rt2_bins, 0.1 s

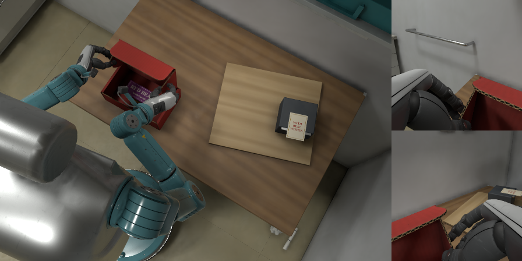R 421 -93 181, 63 33 -70, 46 -89 0, 10, tips 15 35 125, 23 63 127, 1 57 126. L 453 109 181, 49 -51 -71, -72 -69 0, 7, tips 15 -34 124, 21 -57 127, 6 -55 126. Base. Camera 34 -368 1328, 25 11 -96, 38 -92 0

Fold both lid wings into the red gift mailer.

0 130 132 128 128 127 138 205 128 123 128 128 133 128 129 131 128 128 124 129 129 129 118 198 128 133 128 129 119 128 128 124 128 128 128 128
